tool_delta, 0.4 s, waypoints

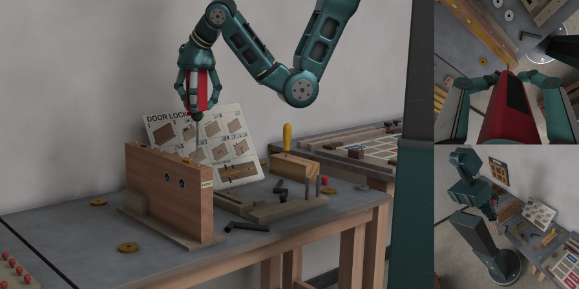R -54 224 1369, -2 100 1, 81 3 -58, 39, tips 0 -24 151, 27 16 151, -24 14 151. Base. Camera 592, 0 23 97, 100 0 0

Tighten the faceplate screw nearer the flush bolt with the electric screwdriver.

R530390502499500501486t500541470i449474454m549472452 B500500500
